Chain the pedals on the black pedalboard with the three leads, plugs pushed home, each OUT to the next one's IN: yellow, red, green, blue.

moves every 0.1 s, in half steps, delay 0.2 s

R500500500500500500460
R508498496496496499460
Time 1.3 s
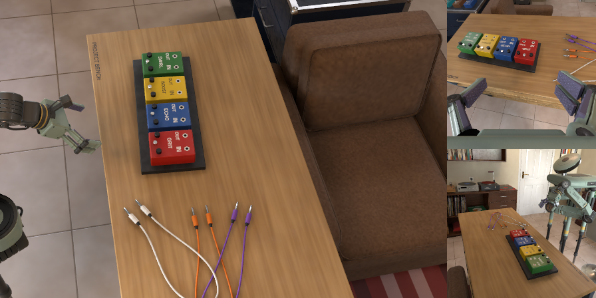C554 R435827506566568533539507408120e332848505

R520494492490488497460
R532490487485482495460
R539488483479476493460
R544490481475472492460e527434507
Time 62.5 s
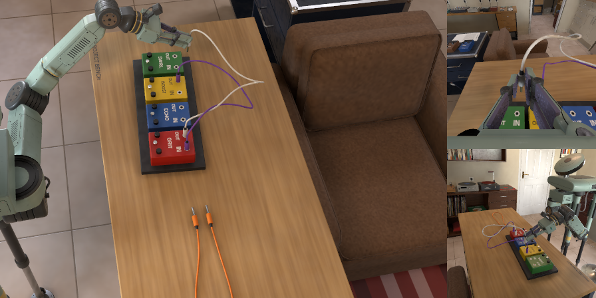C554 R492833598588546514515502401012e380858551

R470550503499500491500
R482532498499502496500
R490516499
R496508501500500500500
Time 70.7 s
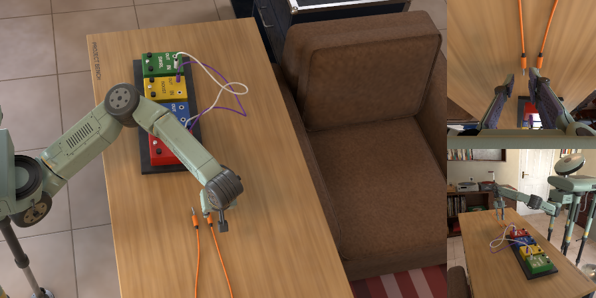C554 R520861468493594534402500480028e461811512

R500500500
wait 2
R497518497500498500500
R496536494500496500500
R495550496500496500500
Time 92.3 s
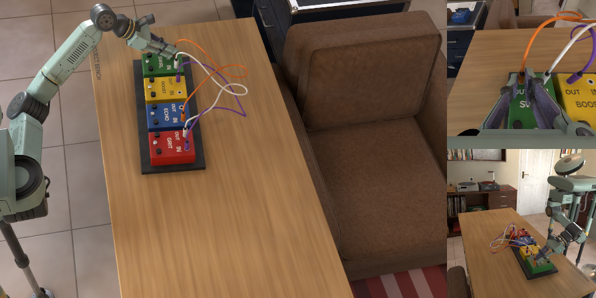C554 R482858611579561512515500401012e379868549

hold
hold
hold
hold
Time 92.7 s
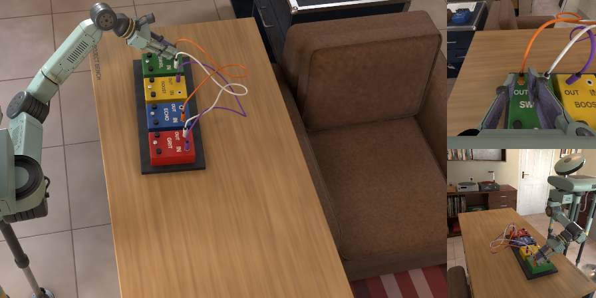C554 R482857611579561512515500401027e380867549

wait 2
R481486494499500502500
R458470487499500508500
R443452475498500514500
R438444463497500522500
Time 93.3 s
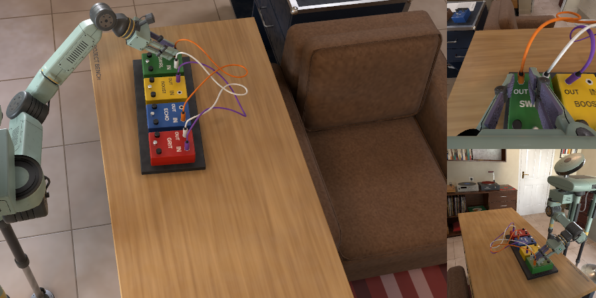C554 R481856611578561512515500401027e379867549

R439438453496500526500
R443434442495500530532
R449432437495500530500
R456434435496502526500
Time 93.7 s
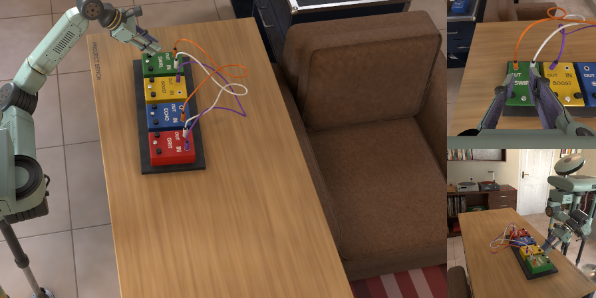C554 R468845603569571511516500401027e372856549

R466446443496502520500e488436492
R476462457496500513500e481444488
R487478475498500508500e488464492
R495490490e497484497
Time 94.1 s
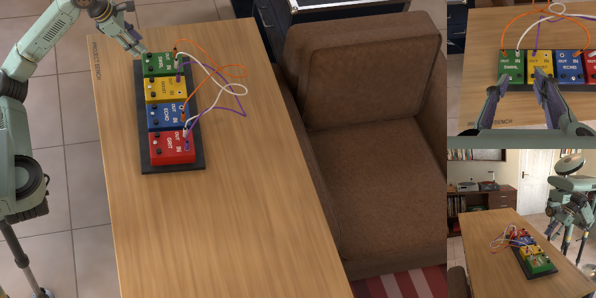C554 R458832591555583509515501401052e368841548

Re500494500
R501500498
hold
hold
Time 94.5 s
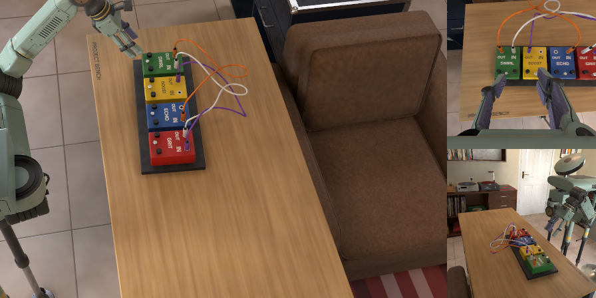C554 R457829587552585508516500401059e366836546

hold
hold
hold
hold
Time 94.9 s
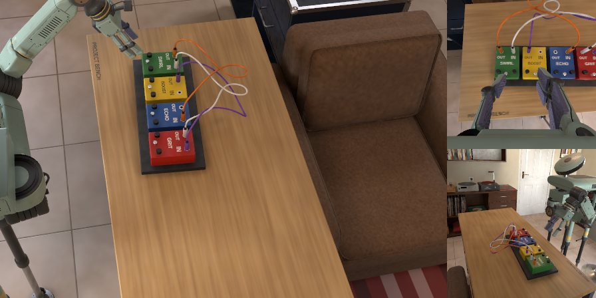C554 R457829587553585508515500401059e366836546

hold
hold
hold
hold
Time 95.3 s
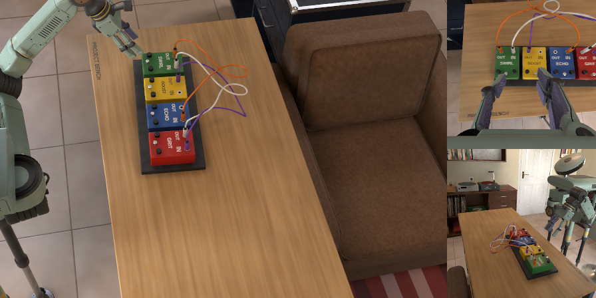C554 R457829587553585508515500401059e366836546

done
